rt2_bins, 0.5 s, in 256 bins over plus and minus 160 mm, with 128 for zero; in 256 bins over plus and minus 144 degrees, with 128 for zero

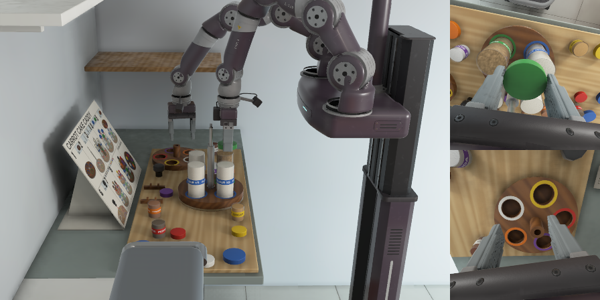R 526 -266 122, -1 1 -100, 99 15 0, 65. L 373 7 199, 1 1 -100, 1 100 1, 59. Base. Camera 436 1548 798, -3 -93 -37, -100 3 1

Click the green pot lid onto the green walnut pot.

0 141 109 120 128 128 130 78 134 86 112 128 128 128 123 128 128 128
